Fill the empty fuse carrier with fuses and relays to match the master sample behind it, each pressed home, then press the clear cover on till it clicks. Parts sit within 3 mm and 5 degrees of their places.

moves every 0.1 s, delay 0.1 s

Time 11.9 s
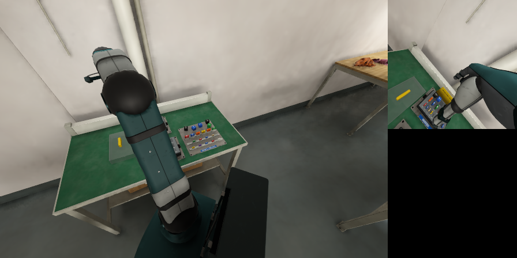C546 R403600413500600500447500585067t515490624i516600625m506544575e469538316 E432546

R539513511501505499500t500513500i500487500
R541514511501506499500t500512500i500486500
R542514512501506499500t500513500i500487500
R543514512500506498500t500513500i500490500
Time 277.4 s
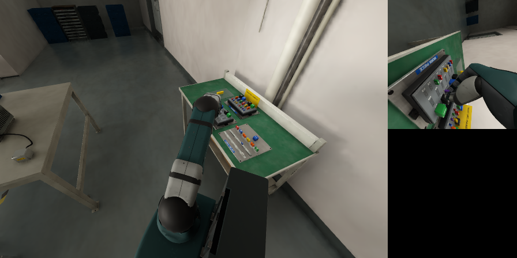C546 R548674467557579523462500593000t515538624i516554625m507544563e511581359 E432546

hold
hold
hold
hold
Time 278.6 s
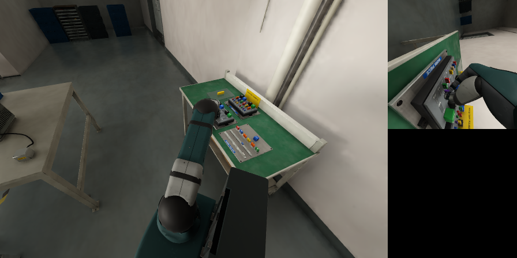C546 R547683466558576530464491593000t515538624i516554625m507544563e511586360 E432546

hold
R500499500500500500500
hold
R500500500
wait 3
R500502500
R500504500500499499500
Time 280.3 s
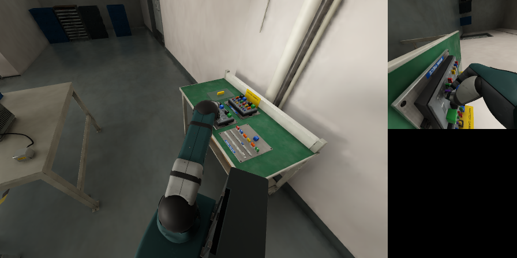C546 R548684467558575531463491592000t515539624i516555626m507545563e511587361 E432546

Rt503507498
hold
hold
R501502499t503513495i502486494
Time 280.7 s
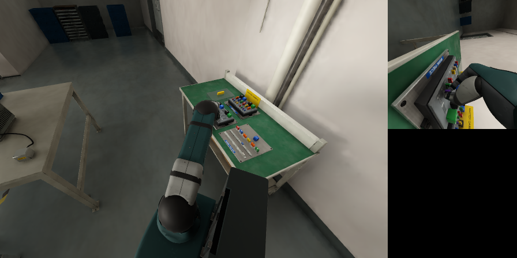C546 R548684467558575531463491592000t515539624i516555626m507545563e511587361 E432546

Rt504520492i504479491
R501503498i504479490
R501505498t504520491
R501506498i504479490
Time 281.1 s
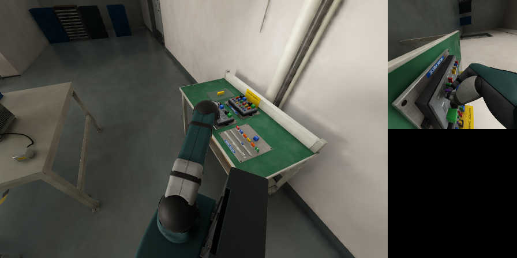C546 R548685467559575531463490592000t515540623i516554625m507545563e511587361 E432546

R501507497499500500500
R501507498
hold
R501506498t505518493
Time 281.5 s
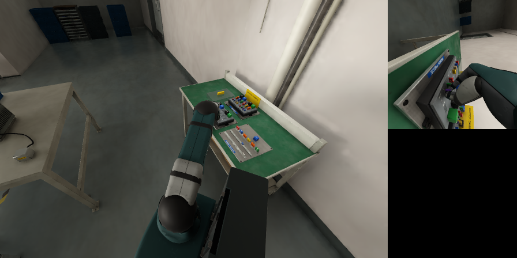C546 R548685467559575531463490592000t515541623i516555626m507545563e511588361 E432546

hold
hold
R502507497t505520492i505475489
R502509497t505520491i505475488
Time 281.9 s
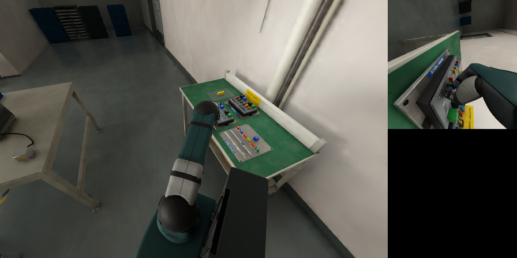C546 R548685466559575531463490592000t515541623i516555626m507545563e512588361 E432546

R502510496i505475489
R502511496
R502512496
R502513496
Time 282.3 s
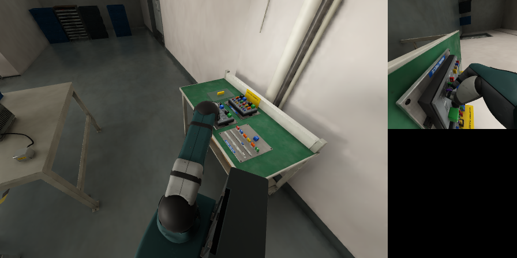C546 R548686466559574531463490592000t514543623i516557626m507545563e512588362 E432546

hold
Rt503519491i505473487
hold
hold
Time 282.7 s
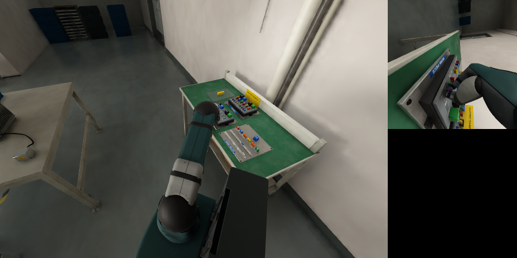C546 R548686466559574532463490592000t514543623i516556626m507545563e512588362 E432546

hold
R501505498t502510496i503486495
R500500500t501500500i500499500
R499499500t500498500i500502500
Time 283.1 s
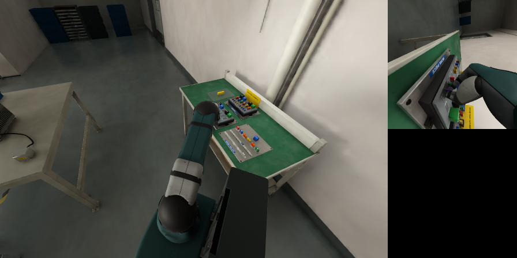C546 R548686466559575531463491592000t515541623i517557626m507545563e511588361 E432546

Rt500497500i499503500
R500497500
R501495500t500499500
R501493499t500501500i500501500
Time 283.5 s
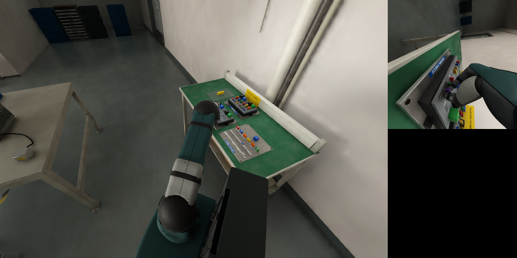C546 R548685466559575531463491593000t514539623i516560626m507545563e511587361 E432546

R501493497t500499500m500500502
R502496495m500499503
R502499494500501500500t501497501i500500499m500498504
R502502496i500499499m500500502
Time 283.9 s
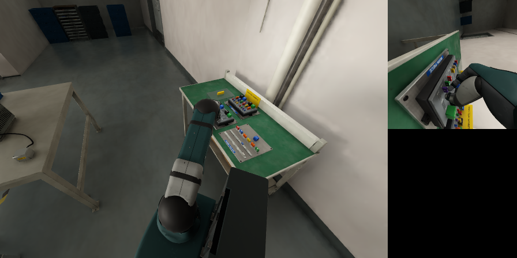C546 R549683464559575530464491593000t514538623i516560626m507544566e511584360 E432546

R501506498m500500502
R501508499m500500502
R501509498t500499500
Rm500500502
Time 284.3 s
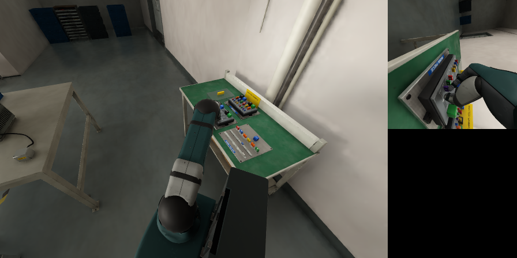C546 R549684464559575531464490593001t515536624i515561626m507544568e512585361 E432546

Ri500498500m500500502
Ri500497500
Rm499500502
R501507499
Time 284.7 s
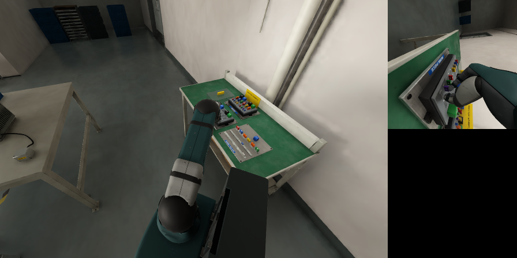C546 R549684464559574531464490593002t515536624i515561626m507544570e512585361 E432546

Ri501496499m500500502
R501506499m500500501
R500502499
R499495499t500497500i500500499m500500501
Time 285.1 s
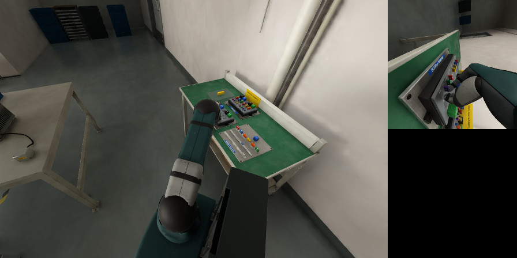C546 R549684464559575531464490593001t515536624i515560626m506544572e512585360 E432546

R498484496
R497475490498499500500m500500502
R493477474496499499500i500502500
R489485459495499499500
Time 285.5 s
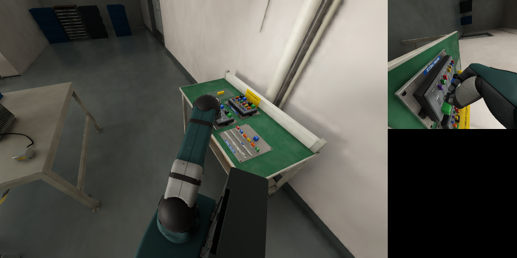C546 R547676458559575529463494593004t515533624i516560625m506544574e510575356 E432546

R487492451495499500500t500499501
R487498450496499500500
R488500455496499500500
R491501463496499500500
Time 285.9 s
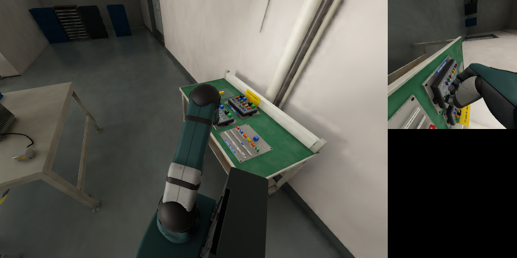C546 R541674437559577525461499592005t515532625i516561625m506544574e507561347 E432546

R496501478
hold
R501501499
hold
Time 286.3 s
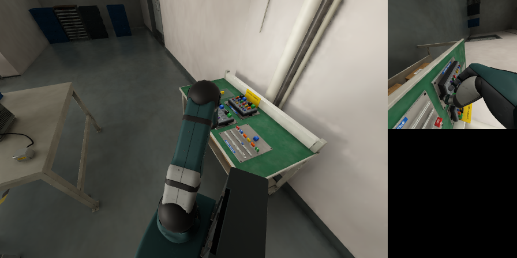C546 R540674431559577524461501592005t515532625i516561625m506544574e507559345 E432546

hold
hold
R501500500500500500500
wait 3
B501500498
B505500494
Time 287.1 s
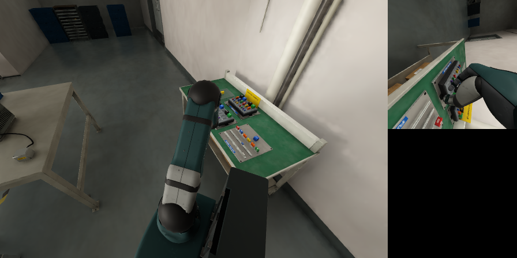C546 R540674431559577524461501592005t515532625i516561625m506544574e507559345 E432546

B511500489
B517500486
B522500483
B527500479
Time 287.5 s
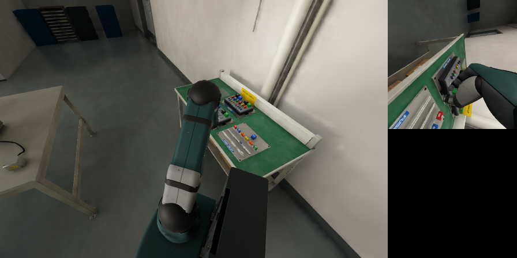C546 R540674431559577524461501592005t515532625i516561625m506544574e507559345 E432546

R501500500 B532500475
B538500469
B542500462
R500500500 B546500456
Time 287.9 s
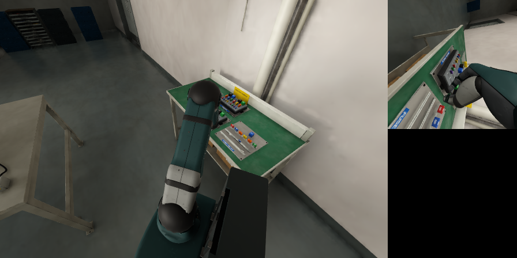C546 R540674431559577524461501592005t515532625i516561625m506544574e507559345 E432546

B551499449
B555499443
R500501500 B558498439
B561498434
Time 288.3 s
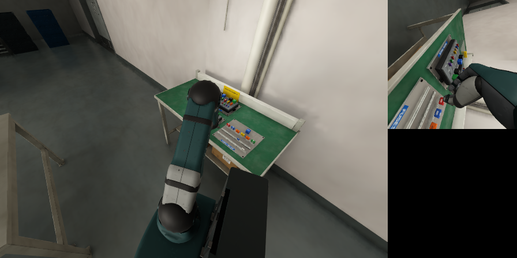C546 R540674431559577524461501592005t515532625i516561625m506544574e507559345 E432546

B564497429
R500500500500500500500 B566497426
B569496423
B571496421
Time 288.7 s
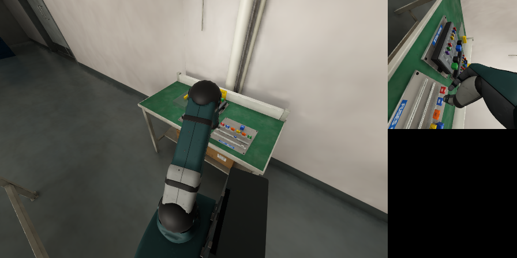C546 R540674431559577524461501592005t515532625i516561625m506544574e507559345 E432546

B571496420
B571495419
B572495418
B572495421
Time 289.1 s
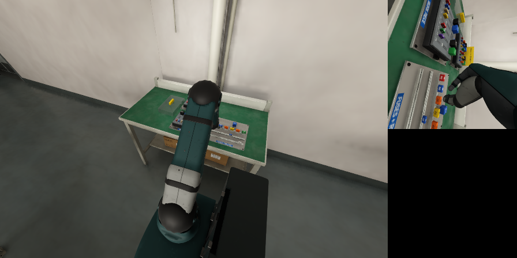C546 R540674431559577524461501592005t515532625i516561625m506544574e507559345 E432546

B571495421
B570495422
B569495425
B567495427
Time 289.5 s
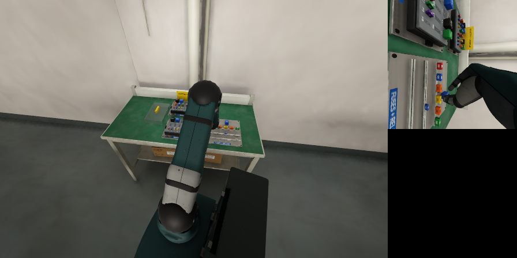C546 R540674431559577524461501592005t515532625i516561625m506544574e507559345 E432546

B564495430
B561496434
B558496438
R500500500 B555496440
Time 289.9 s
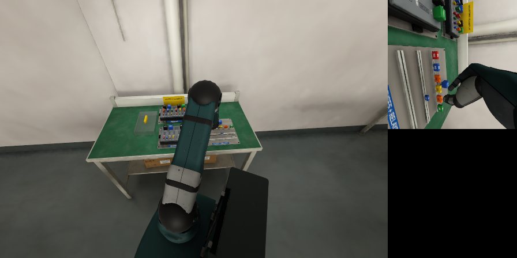C546 R540674431559577524461501592005t515532625i516561625m506544574e508559345 E432546

B551497445
R500500500 B546497451
B541497455
B537498461
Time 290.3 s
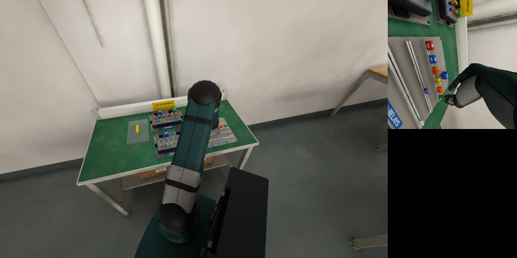C546 R540674431559577524461501592005t515532625i516561625m506544574e508559345 E432546

B532498468
R500500501 B526498473
B521499480
R500500500 B516499487
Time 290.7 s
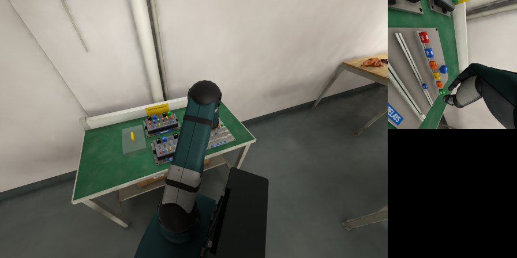C546 R540674431559577524461501592005t515532625i516561625m506544574e507559345 E432546

B510499491
hold
hold
hold
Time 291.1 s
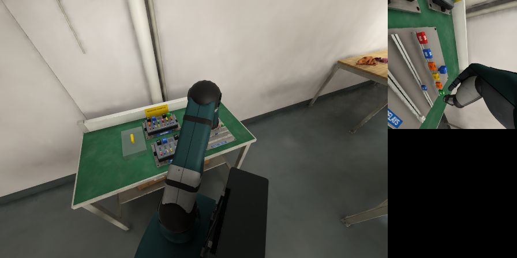C546 R540674431559577524461501592005t515532625i516561625m506544574e507559345 E432546

R499500500
hold
hold
hold
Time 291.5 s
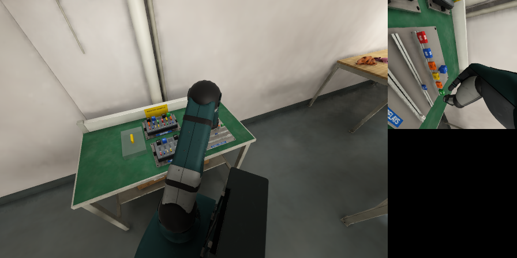C546 R540674431559577524461501592005t515532625i516561625m506544574e507559345 E432546

hold
hold
R500512500
R500525501501500500500
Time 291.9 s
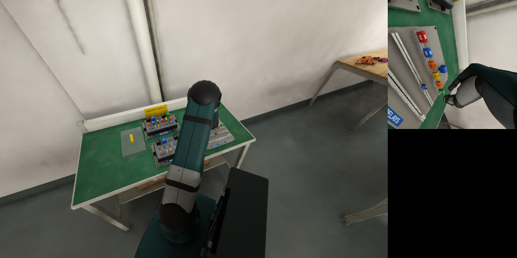C546 R540676431559577524461501592005t515532625i516561625m506544574e508560346 E432546

R501531502
R501531502501500499500
R500525501
R499517500
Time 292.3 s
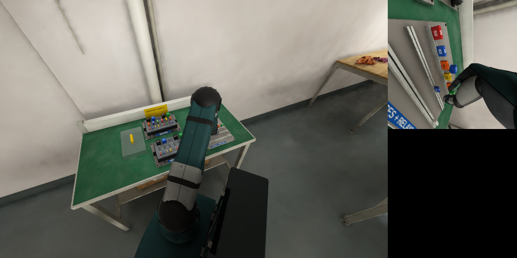C546 R540689432560576525461500592005t515532625i516561625m506544574e510569352 E432546

R499508500
hold
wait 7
R499499501
hold
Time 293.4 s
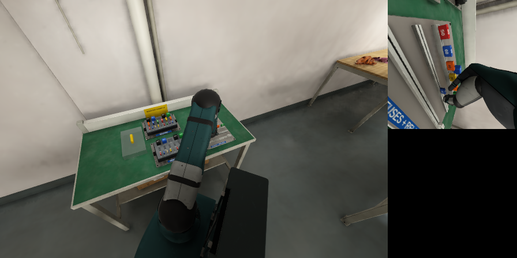C546 R540691432560576525461500592005t515532625i516561625m506544574e510571353 E432546

hold
R500500500500500500500
hold
R500501500
R499504499
R499507499
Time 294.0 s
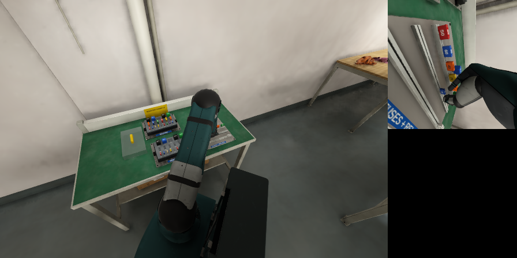C546 R540692432560576525461500592005t515532625i516561625m506544574e510571354 E432546

R499508500
R500507500
R500504500
hold
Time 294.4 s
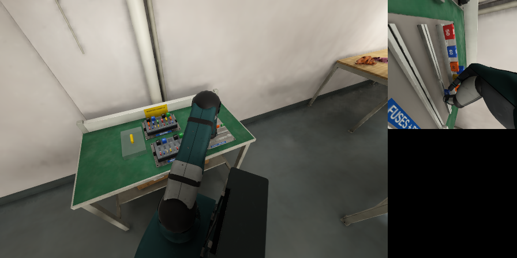C546 R540694432560576525461500592005t515532625i516561625m506544574e510573355 E432546

hold
Rt500507500i500497501
hold
Ri500496500
Rt501506500i501493500
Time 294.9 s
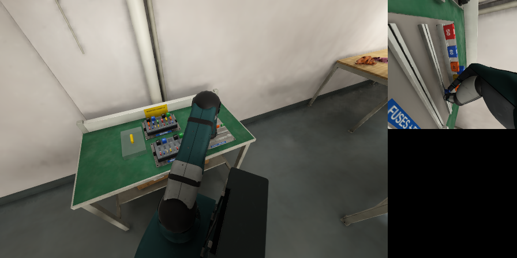C546 R540694432560576525461500592000t515538625i516558626m506544574e510573355 E432546

Rt500506500i501493500
Rt500503499i500495499
Rt501506497i501494497
Rt501510496i501491496m500500497
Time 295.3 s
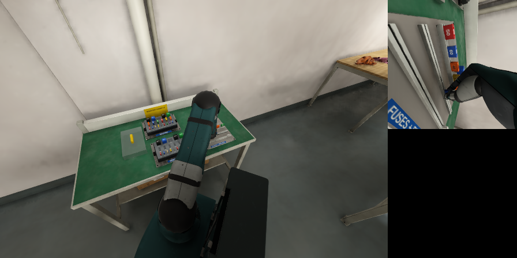C546 R540694432560576525461500592000t515539625i516556626m506544574e510573355 E432546

Rt501511496
R500499500m500500497
R500494500m500500497
R500487500m500500497
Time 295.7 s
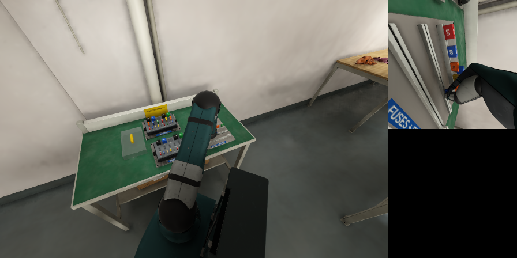C546 R540693432560576525461500592000t515540624i516556626m506544570e510573354 E432546

R500478500
R501472501m500500497
R503468508
R506468516
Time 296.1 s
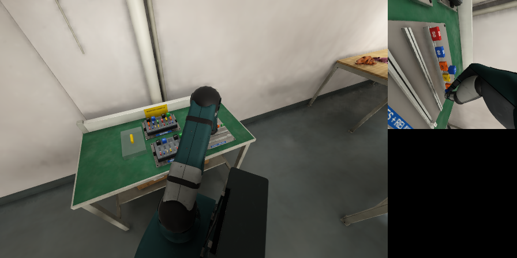C546 R540682434560576525461500592000t515540624i516556626m506544567e509565350 E432546

R509474528m500500497
R513483537
R514492542501500500500
R514498542i502491497m500501498
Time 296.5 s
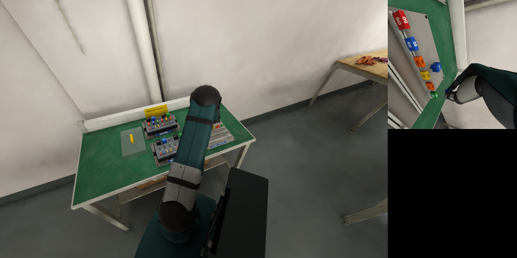C546 R545674449560576525461500592000t515540624i516556626m506544564e509568352 E432546

R512500537
R510500530
R505500518
hold
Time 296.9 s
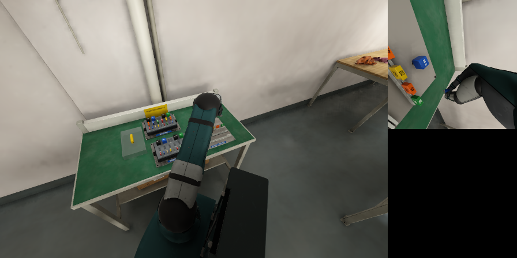C546 R550674461560576525461500592000t515540624i517556626m506545563e511577356 E432546

hold
hold
B500500501
B497500503
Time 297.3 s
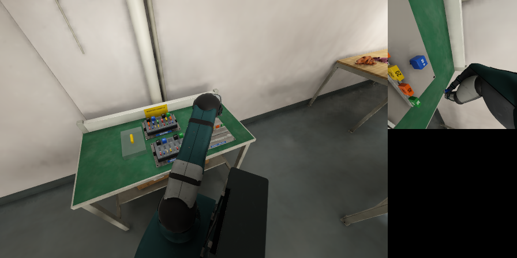C546 R550674462560576526461500592000t515540624i517556626m506545563e511577357 E432546

R500500500500500500500 B492500509
B486500512
B481500515
Rt502509497 B475500519
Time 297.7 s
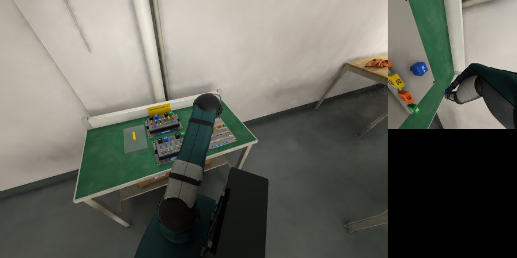C546 R550674462560576525461500592000t515540624i517556626m506545563e511577357 E432546

B470500524
R500499500 B465500528
B460500534
R499500500 B455500541
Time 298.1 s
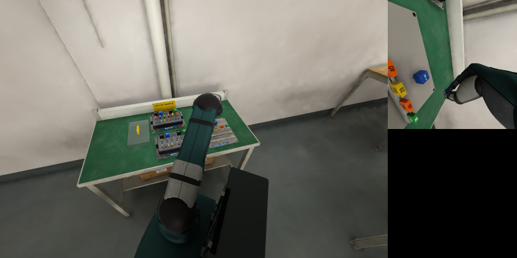C546 R550674462560576526461500592000t515540624i517556626m506545563e511577357 E432546

B451499547
B448499554
B444499558
R500500500 B440498563
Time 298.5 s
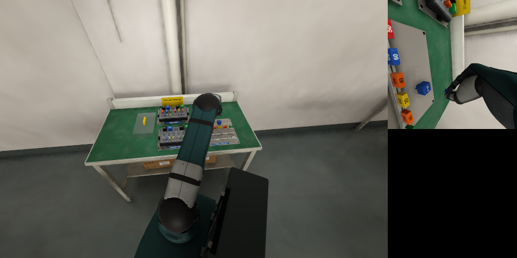C546 R550674462560576526461500592000t515540624i517556626m506545563e511577357 E432546

R500500500 B437497569
B435497572
B433497574
R500500500 B431496577
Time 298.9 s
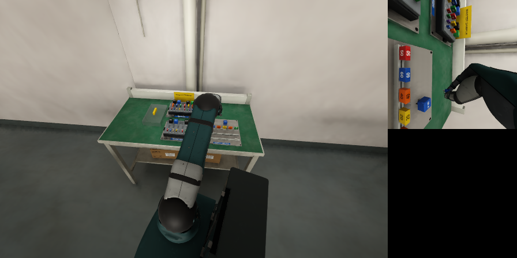C546 R549674462560576526461500592000t515540624i517556626m506545563e511577357 E432546

B429495580
B428495580
B428495579
B428495579
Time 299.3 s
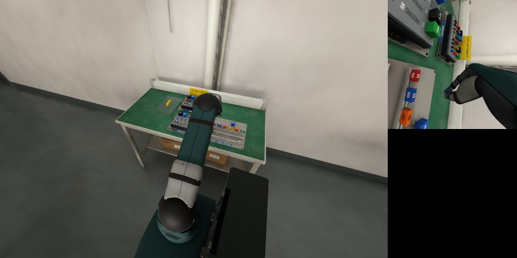C546 R549674462560576526461499592000t515540624i517556626m506545563e511577357 E432546

R499500501 B429495579
B430495578
B431495576
R500501500500500500500 B432495574
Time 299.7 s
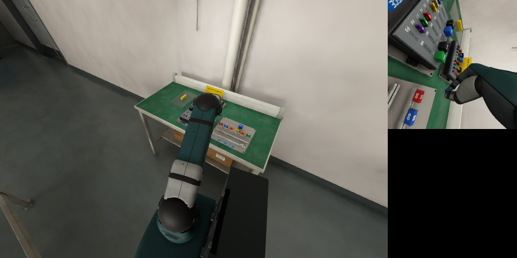C546 R549674462560576526461499592000t515540624i517556626m506545563e511577357 E432546

B434495571
B437495568
Rt503509497 B441496564
R500500501 B444496559
